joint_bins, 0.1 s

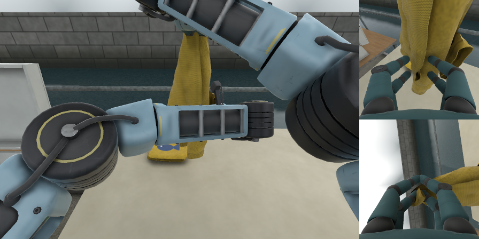R joints 125 -7 -89 43 -137 90 67, 659 -62 601, 85 -46 -26, -23 13 -96, 0, tips 19 -3 131, 19 6 133, -19 8 134, -19 -6 132. L joints 113 -17 -108 59 -122 93 11, 609 -61 342, 80 41 -43, 45 -89 0, 34, tips 19 24 131, 19 -26 131, -19 -26 131, -19 26 131. Torso joints 692. Base. Head 0 32. Camera 144 -1 615, 85 0 -53, 0 -100 0

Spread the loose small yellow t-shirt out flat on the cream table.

128 128 128 128 128 128 128 0 128 128 128 128 128 128 128 128 128 128 128 128 128 127 126 130 125 129 131 56 128 127 128 128 129 128 128 129 128 128 127 128 128 128 128 128 128 128
